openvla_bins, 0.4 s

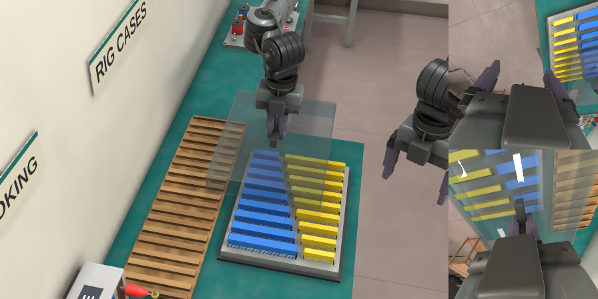R 118 -40 1330, -1 76 65, -97 -16 17, 16. L 341 59 1053, -1 76 65, -78 -41 47, 94. Base. Camera 953, 1 -76 -65

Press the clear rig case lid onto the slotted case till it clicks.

142 174 75 128 128 128 0 128 128 128 128 128 128 255 128 128 128
